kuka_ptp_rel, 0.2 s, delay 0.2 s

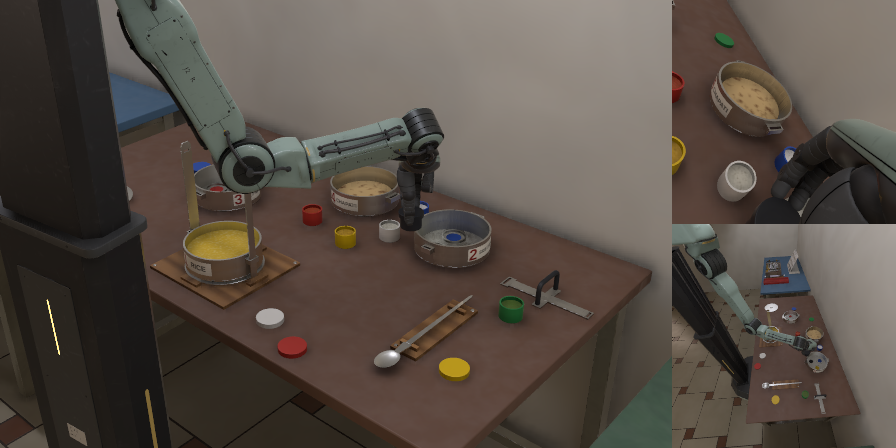R joints 38 17 81 33 -82 -67, 568 -227 114, -1 -1 -100, 87 49 -1, 49, tips 20 21 149, 31 88 150, 8 89 150, -13 52 67. Torso joints 784. Base. Camera -851 -1044 999, 71 51 -49, 57 -82 -2

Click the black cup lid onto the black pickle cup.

PTP_REL {A1 0.50, A2 4.61, A3 -8.10, A4 0.76, A5 0.43, A6 -5.58}
GRIP(33.1)
